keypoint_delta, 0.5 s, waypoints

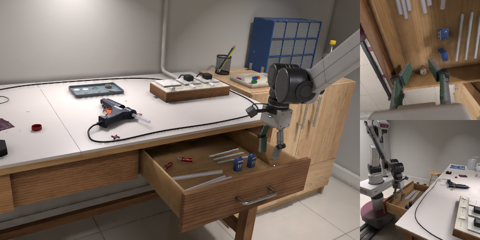R 317 470 948, 0 100 0, -52 0 86, 42. Camera 559, 3 37 93, 100 -7 0

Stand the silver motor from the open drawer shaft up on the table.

R541541528502501495497501503
